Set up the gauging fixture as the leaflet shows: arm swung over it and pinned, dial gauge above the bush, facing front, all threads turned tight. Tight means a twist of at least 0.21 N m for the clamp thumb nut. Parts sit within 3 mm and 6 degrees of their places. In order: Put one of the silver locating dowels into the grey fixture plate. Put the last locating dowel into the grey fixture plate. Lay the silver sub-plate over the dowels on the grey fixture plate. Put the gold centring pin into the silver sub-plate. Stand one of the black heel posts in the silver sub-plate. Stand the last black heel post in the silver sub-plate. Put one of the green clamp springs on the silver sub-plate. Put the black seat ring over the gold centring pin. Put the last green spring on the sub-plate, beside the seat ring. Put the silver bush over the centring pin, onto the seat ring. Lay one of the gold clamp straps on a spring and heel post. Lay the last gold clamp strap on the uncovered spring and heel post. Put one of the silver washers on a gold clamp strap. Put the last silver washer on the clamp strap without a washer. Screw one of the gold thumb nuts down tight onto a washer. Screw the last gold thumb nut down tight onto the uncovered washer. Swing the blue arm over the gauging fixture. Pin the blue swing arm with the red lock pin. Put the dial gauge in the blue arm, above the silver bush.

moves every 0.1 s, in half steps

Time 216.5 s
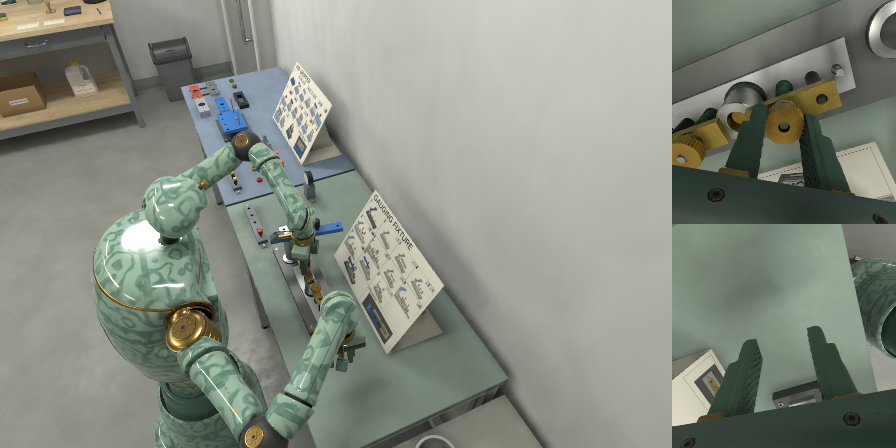C545 R498762389500600501403500474038e460730331 L470785484500600501530499595027e428706536

L499502502498610499500
L499500502498610499500
L499500502500610500500
L499500502500610500500e504540515
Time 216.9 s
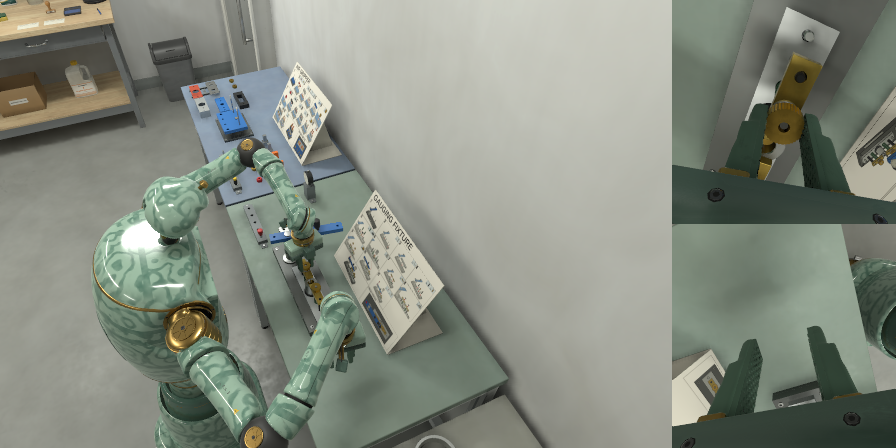C545 R498762388500600501403500474038e460730331 L470785484500600501590499544027e429715541

L499500502498610499500
L499500502498610499500
L499500502499610497500
L499500502499608497500
